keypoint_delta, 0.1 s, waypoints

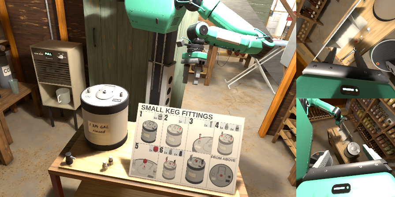R -163 -62 1096, 47 66 -59, -49 -37 -79, 110. L 205 333 759, -6 92 -39, -41 34 85, 59. Base. Camera 687, 4 49 87, 100 -8 0

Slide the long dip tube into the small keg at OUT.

R499501500501500500501500500 L490527504521505512509505507 B500500500
